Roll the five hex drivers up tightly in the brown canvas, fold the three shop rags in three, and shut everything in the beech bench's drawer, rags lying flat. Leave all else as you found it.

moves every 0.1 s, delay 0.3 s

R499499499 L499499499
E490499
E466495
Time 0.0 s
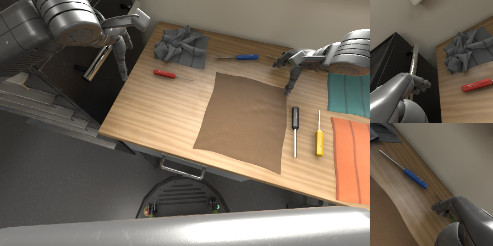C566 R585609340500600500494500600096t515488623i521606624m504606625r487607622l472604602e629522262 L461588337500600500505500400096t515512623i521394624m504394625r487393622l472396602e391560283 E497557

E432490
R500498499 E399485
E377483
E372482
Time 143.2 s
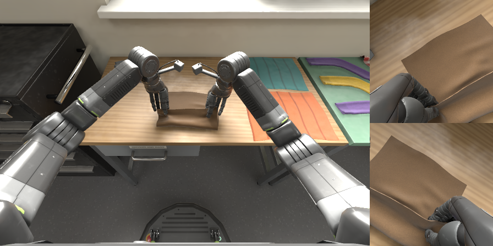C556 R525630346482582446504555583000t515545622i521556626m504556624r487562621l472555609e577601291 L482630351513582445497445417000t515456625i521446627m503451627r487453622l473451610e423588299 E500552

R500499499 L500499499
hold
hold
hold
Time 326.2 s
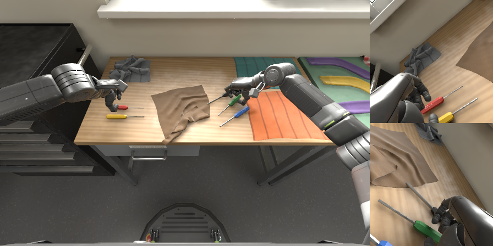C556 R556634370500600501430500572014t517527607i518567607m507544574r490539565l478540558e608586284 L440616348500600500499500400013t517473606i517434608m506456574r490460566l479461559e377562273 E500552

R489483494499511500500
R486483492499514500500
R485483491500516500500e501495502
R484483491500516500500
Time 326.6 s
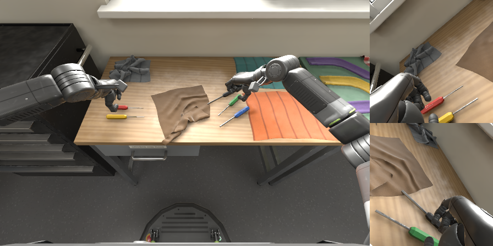C556 R554627369500600500437500577013t517527607i518567607m507544574r490540566l479539560e609584284 L440616348500600500499500400013t517473606i517434608m506456574r490460566l479461559e377562273 E500552

R485482491500516500500
R485483491500515500500
R487484493500514500500
R490488494500511500500
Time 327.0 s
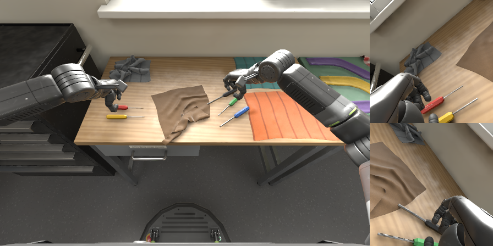C556 R548620365500600500456500590013t517527607i518567607m507544574r490540566l479539560e609582285 L440616348500600500499500400013t517473606i517434608m506456574r490460566l479461559e377562273 E500552

R493492496500507500500
R497496497500503500500
hold
hold
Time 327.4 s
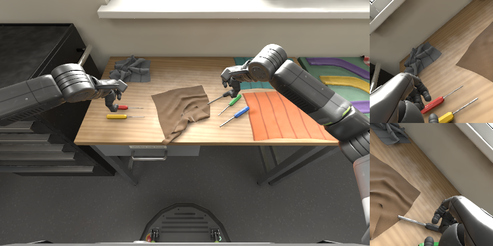C556 R543614363500600500473500596014t517527607i518567607m507544574r490540566l479539560e607582287 L440616348500600500499500400013t517473606i517434608m506456574r490460566l479461559e378562273 E500552

hold
Lt500500502i500499502m500500501
Lt501506509i499491511m499499512r500500503l500500501
Lt500520517i500476517m498489533r499499525l501502514
Lt500531515i502469513m498461546r496474550l499491538
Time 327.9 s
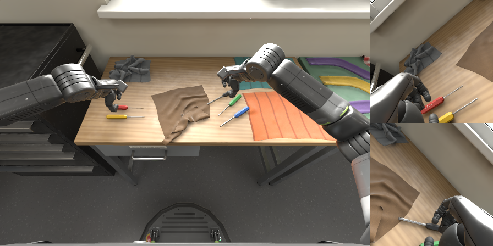C556 R542614362500600500474500597014t517527607i518567607m507544574r490540566l479539560e606582287 L440616348500600500499500400013t517473607i517433609m506456574r490460566l479461559e377562273 E500552

Lt500529507i504476504m499441535r497445549l493459546
Lt498519500i504490499m500451515r498442526l492436525
Lt498509498i502495498m500478500r501461504l492448503
Lm500492499r501483498l500477495
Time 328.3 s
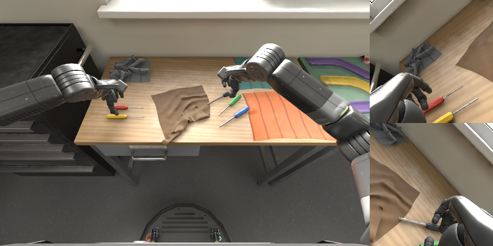C556 R542614362500600500474500597014t517527607i518567607m507544574r490540566l479539560e606582287 L440616348500600500499500400079t517503625i519399626m504419624r487434618l477449601e377562273 E500552

Lr500492499l501494497
Ll501497498
Rt500498503i499503505m499500503 Lr500499500
Rt501489512i499514514m499501518r500497509l500500502
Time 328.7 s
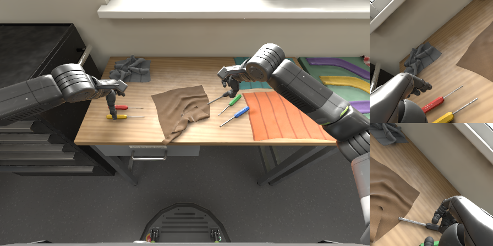C556 R542614362500600500474500597014t517527607i518567607m507544574r490540566l479539560e606582287 L440616348500600500499500400096t515512623i521399626m504394625r488394622l472399604e377562273 E500552

Rt501475517i501528517m498519540r498510538l501499521
Rt501469512i503531509m498550544r497543553l497520544
Rt498473504i504518502m499558529r497560541l493555541
Rm500541509r499550515l492563518
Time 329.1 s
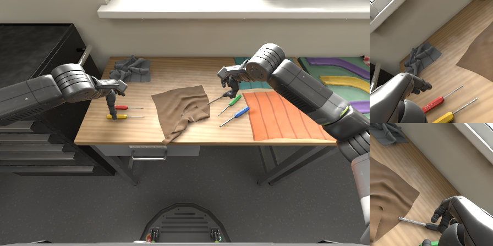C556 R542614362500600500474500597036t518515619i517584623m505546597r490538582l480537567e606582287 L440616348500600500499500400096t515512623i521399626m504394625r488393622l472396602e377562273 E500552

Rt497494499i502504499m500518500r500528500l497539498
Rr500513498l499516494
hold
Rl500504498
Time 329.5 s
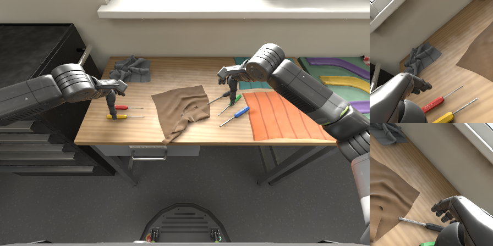C556 R542614362500600500474500597096t516489623i520603625m504603626r487598623l472595607e606582287 L440616348500600500499500400096t515512623i521399626m504394625r488393622l472396602e377562273 E500552

hold
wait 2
R501499499500499501500t500509501i500491501m500496500r500495500l500497502 L505499499500501500500t500490502i500501500m500505500r500504500l500502502
R502499499499497501500t500514501i500485501m500490500r500490500l500493504 L510499499501504500500t500484502i500507500m500510500r500510500l501507504
R504500499499495502500t500515501i500485501m500488500r500488500l500491504 L518499499501507500500t500484501i500508499m500512500r500511500l501508504
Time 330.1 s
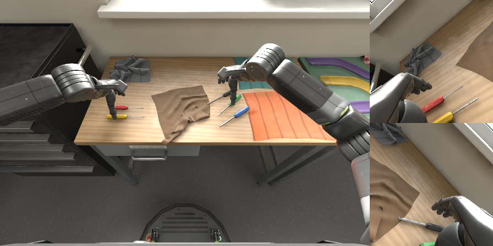C556 R542614362500600500474500597096t515488623i521606624m504606625r487607621l472604602e606582287 L440616348500600500499500400096t515512623i521399626m504394625r488393622l472396602e377562273 E500552

R506499498499493503500t500512500i500487500m500488500r500488500l500491504 L526499499500510500500t500489500i501506499m500512500r500511500l501509504
R508499497499490503500t500513500i500487500m500488500r500488500l500492503 L533499499500513500500t500490499i501508499m500512500r500511500l500509503
R509498497499489504500t500513500i500487500m500488500r500488500l501491502 L538499500500514500500i500511500m500512500r500511500l500508502
R508499498499490504500t500512500i500488500m500488500r500488500l501488501 L540500500500515500500t500497500i500505500m500502500r500506500l500506501
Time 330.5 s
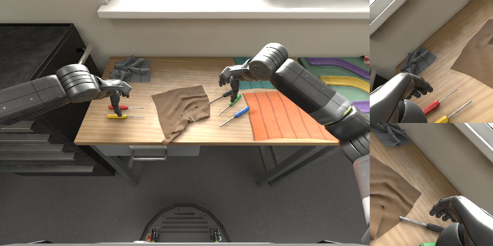C556 R543614362498600499469500595075t515503624i521590625m504595625r487595621l472596607e607582287 L445616348500600501492501400074t515496625i521408626m504405625r488404622l473404606e379563275 E500552

R507499498499491503500t500510500i500494500m500488500r500488500l500487500 L540500499500516500500t500493500m499500500r500505500l500505500e517501520
R504499498499493502500t500508500i500495500m500488500r500489500l500488500 L540499499500516500500t500499500i500502500m500502500r500502500l500503500
R502498499500496501500t500502500i500497500m500495500r500495500l500495500 L539499499500516500500t500499500i500502500m500501500r500504500l500503500
R501498499t500502500m500496500r500496500l500496500 L540500499501516500500t500493500i500506500m500504500l500502500
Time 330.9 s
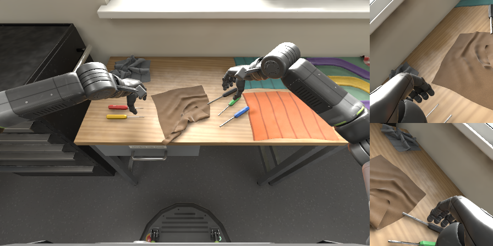C556 R546614361493600496454500589040t515520624i521573625m504577625r487577622l473580609e611581283 L463617348500600500468500405057t515487624i521416626m504415625r488416622l473415609e386565284 E500552

Rt500505499i500497500 L539500499501515500500t499500500i500503500m500504500
Rt500501500i500499500 L539500499500515500500t500495500i500503500m500502500
Rt500504499i500497499m500498499 L538500499500515499500t500503500i500500499m500502500e525499518
Rt500498500i500501500m500499500 L536501500500515499500i500499500m500501500
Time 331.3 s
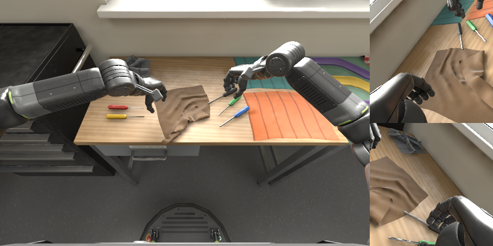C556 R547613361492600496451500587032t515523624i521570625m504570625r487570622l473573609e612581283 L478617348500600500449500414048t515483624i521420626m504418625r488420622l473418609e393565291 E500552

Rm500501500 L532503500500513500500i500499500
L527507500500511500500t500502500
Rm500501500 L522509500501510499500
L516510501501509499500
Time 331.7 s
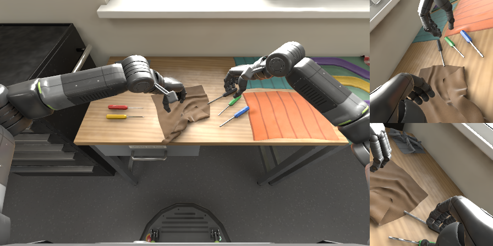C556 R547614361492600496451500587029t515525624i521569625m504569625r487569622l472572609e612581283 L495618348500600500430500428049t515485624i521420625m504421625r488420622l473418609e406566300 E500552

L512509501500507500500
L509506500500504500500
L505503500500502500500
hold
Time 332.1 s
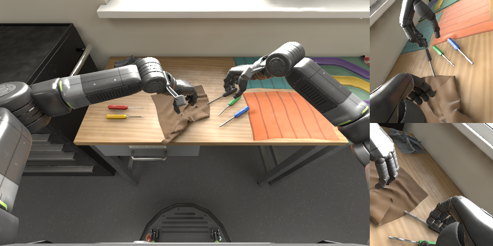C556 R547614361492600496451500587031t515524624i521569625m504570625r487569622l472572609e612581283 L503622349500600500421500438050t515486624i521420625m504421625r488420622l473418609e412569302 E500552

L500499499
hold
hold
hold
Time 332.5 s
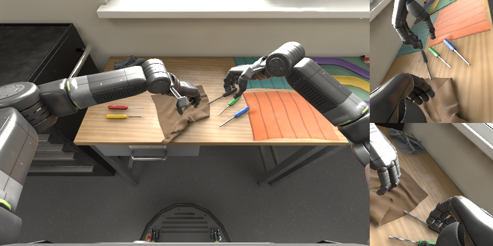C556 R547614361492600496451500587031t515524624i521569625m504570625r487569622l472572609e612581283 L505623349500600500420500440050t515486624i521420625m504421625r488420622l473418609e413569303 E500552

R499499499
R498499499 L498499499
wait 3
Rt500494500i500507500m500506500r500507500l500506500 L496498500500499499500t500495500i500505500m500505500r500505500l500505500
Rt500489500i500511500m500511500r500511500l500511500 L493498501500497499500
Rm500509500 L488497503499493498500t500499500i500501500m500501500
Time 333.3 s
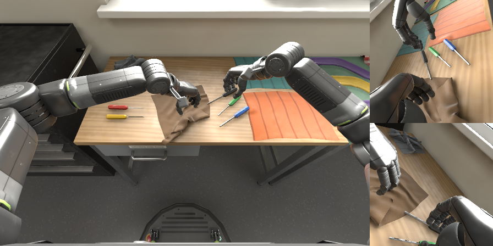C556 R546614361492600496451500587031t515524624i521569625m504570625r487569622l472572609e611581283 L504623349500600500420500440050t515486624i521420625m504421625r488420622l473418609e413569303 E500552

L484496505498490498500t500494500i500502500m500501500
L479495506497488497500t500499500
L477495507497486497500t500496500i500503500m500502500
R497499499499501500500 L474495508497485496500t500501500i500501500m500501500e484497492
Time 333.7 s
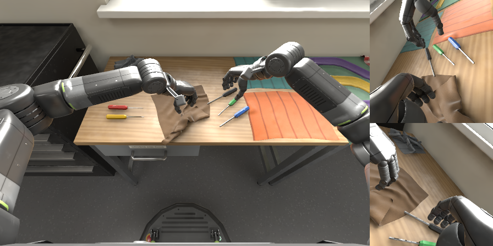C556 R546614361492600496451500587051t515514624i521580625m504580625r487580622l472583609e611581283 L500623350502600499426501432042t515481624i521424625m504424625r488425622l473423609e410569301 E500552

R494500499499503500500 L474495507497484496500
R487501499500505500500 L475494507497485496500i500499500
R481503498500508500500 L476494507497485496500t500501500
R474505498499511500500 L476496509498485496500
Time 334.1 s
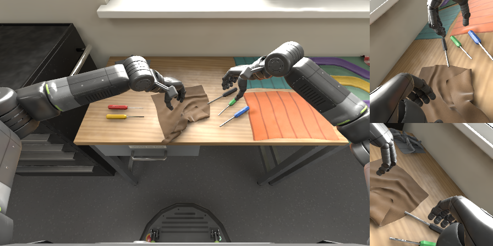C556 R545614361492600495452501588052t515513624i521580625m504580625r487580622l472583609e611581283 L490621354508600495443501418038t515480624i521427625m504426625r488425622l473423609e403569297 E500552

R470506498499514500500 L478499511499484496500
R467506497499515500500e477507514 L481502514499484497500
R468506498499515500500 L485505516499484498500
R468505498499515500500 L488508518499484498500
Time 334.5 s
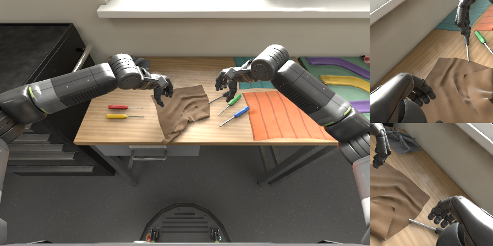C556 R535616360491599495466502594052t515513624i521580625m504580625r487580622l472583609e605584287 L481619358516599495463501407040t515481624i521426625m504426625r488425622l473423609e398569294 E500552

R468506498499514500500 L490510519500485498500
R471508498500513500500 L491509518500486499500
R476509498500511500500 L493508515500488499500
R484510497499507500500 L496505510500491499500
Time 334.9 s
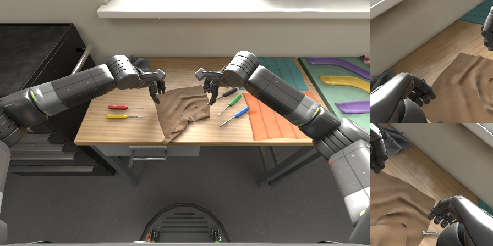C556 R523619360490599495485503599052t515513624i521580625m504580625r487580622l472583609e597587292 L476622365520598497482500402040t515481624i521426625m504426625r488425622l473423609e399571293 E500552

R490512498499504500500 L497503506501495500500
R495514498 L499500502501498500500
R497514498 L500499500500499500500
R499513498
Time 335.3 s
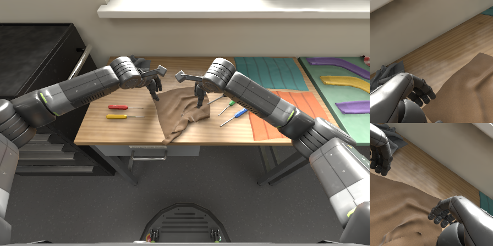C556 R515623359489599496499504600052t515513624i521580625m504580625r487580622l472583609e586591295 L473626371522598499498500400040t515481624i521426625m504426625r488425622l473423609e402574294 E500552

R500512498
R500511499
R500509499
R500507499
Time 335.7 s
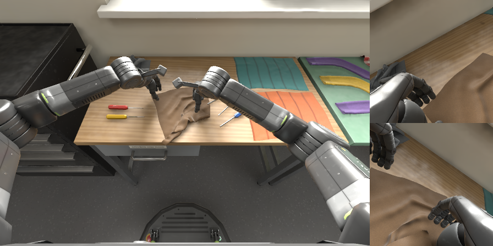C556 R513630359489599496500504600052t515513624i521580625m504580625r487580622l472583609e584594293 L473626371522598500499500400040t515481624i521426625m504426625r488425622l473423609e402574294 E500552

R501506499e501500500
R501503499 Le501497502
R501501499
R500500499
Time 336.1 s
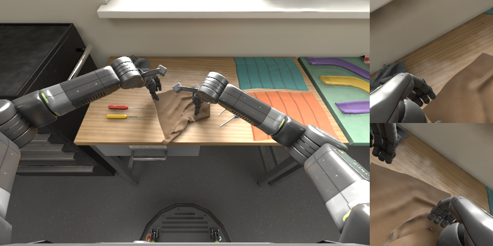C556 R513634359489599496500504600052t515513624i521580625m504580625r487580622l472583609e584595293 L473626371522598500499500400040t515481624i521426625m504426625r488425622l473423609e402574295 E500552

hold
hold
hold
hold
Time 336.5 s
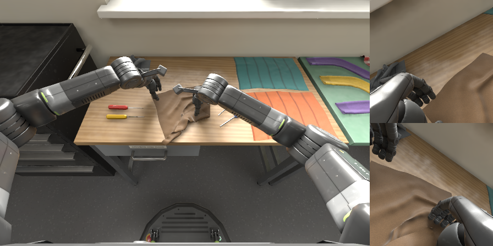C556 R513634359489599496500504600052t515513624i521580625m504580625r487580622l472583609e585595293 L473626371522598500499500400040t515481624i521426625m504426625r488425622l473423609e402573295 E500552

hold
R501499500 L501499499
hold
hold
L501499499
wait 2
R501499499501501499500 L500501499
R501499498503501498500 L500504499
R500499498504500498500 L501508499
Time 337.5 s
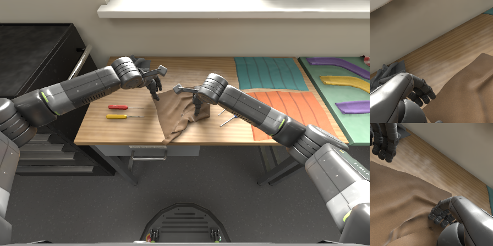C556 R513634359489599496500504600052t515513624i521580625m504580625r487580622l472583609e585595293 L473626371522598500499500400040t515481624i521426625m504426625r488425622l473423609e402573295 E500552

R500500498504500497500 L501511499
R500500499504500497500 L501513499
R500500499503500498500 L500512499
R500499499 L500509499
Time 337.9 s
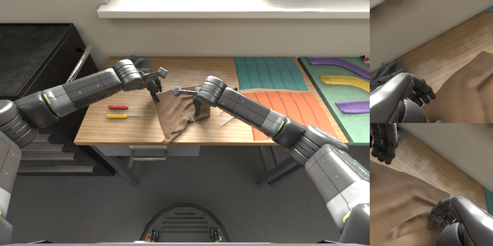C556 R514635359493600500501500600052t515513624i521580625m504580625r487580622l472583609e584596292 L473630371522598500499500400040t515481624i521426625m504426625r488425622l473423609e403575295 E500552

L500506499
L500503499
hold
hold
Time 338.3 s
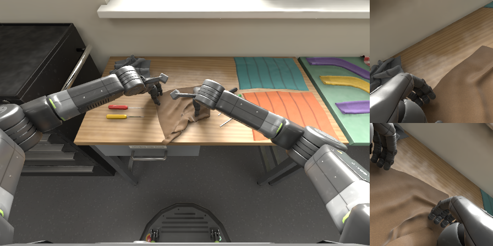C556 R513635359495600503501497600052t515513624i521580625m504580625r487580622l472583609e584596292 L473634371522598500499500400040t515481624i521426625m504426625r488425622l473423609e403577294 E500552

hold
L501499499
L501500499
L501501499
L501502499
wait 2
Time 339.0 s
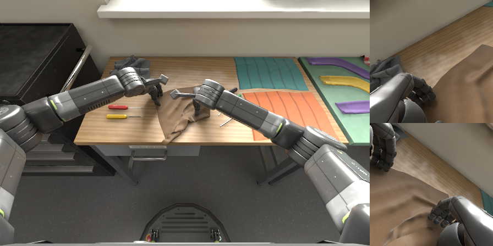C556 R513635359495600503501497600052t515513624i521580625m504580625r487580622l472583609e584596292 L473635371522598500499500400040t515481624i521426625m504426625r488425622l473423609e403578294 E500552

R500499498t500503500i500497500m500497500r500498500l500497500 Lm500499500
R500499496t500506500m500499500r500495500l500494500 L501502498
R501499496t500502500i500498500m500498500r500498500l500498500
R501499496t500504500i500495500m500495500r500495500l500495500 Lr499499500
R501499496t500504500r500496500
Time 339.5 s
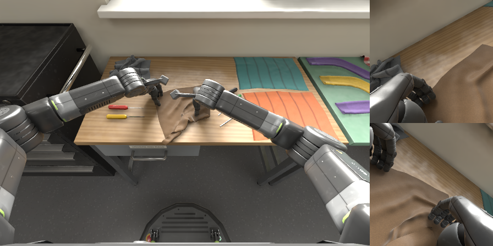C556 R513635359494600503501497600049t515515624i521579625m504579625r487579622l472581609e584596292 L473635371521598501499501400040t515481624i521426625m504426625r488426621l473423609e403578294 E500552

R500499496i500495500m500495500r500495500l500495500
R500499496t500503500i500496500m500495500r500496500l500496500 L501502499
R500499496t500503500i500496500m500495500r500495500l500495500 Lm500499501
R500499496t500503500i500496500m500495500r500496500
